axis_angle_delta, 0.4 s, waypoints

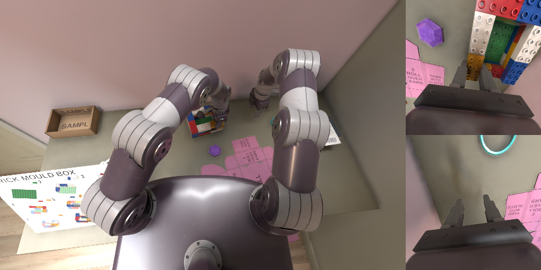R 535 -256 69, 0 0 -100, -96 -29 0, 46. L 468 -69 69, 0 0 -100, 96 29 0, 30. Base. Head 0 63. Camera 7 -2 844, 45 0 -89, 0 -100 0

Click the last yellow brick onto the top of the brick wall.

right position: 0.0 0.0 0.0
left position: 0.0 0.0 -0.9; gripper: 0.0
base: 0.0 0.0 0.0
